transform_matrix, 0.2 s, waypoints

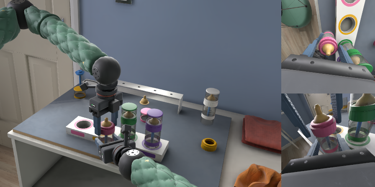R 573 -1 74, 27 94 -22, 96 -27 0, 54. L 573 1 128, 0 0 -100, 99 12 0, 68. Base. Camera 63 -633 675, 65 61 -45, 71 -70 6
right matrix: 0.064 0.962 0.266 0.573 0.209 -0.274 0.939 -0.001 0.976 -0.005 -0.218 0.074; gripper: 0.054
left matrix: -0.121 0.993 0.001 0.573 0.993 0.121 0.001 0.001 0.001 0.001 -1.000 0.128; gripper: 0.068
base: 0.000 0.000 0.000

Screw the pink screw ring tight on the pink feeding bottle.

right matrix: 0.065 0.962 0.266 0.573 0.211 -0.274 0.938 0.000 0.975 -0.005 -0.221 0.074; gripper: 0.044
left matrix: -0.580 0.815 -0.001 0.572 0.815 0.580 0.002 0.001 0.003 0.001 -1.000 0.128
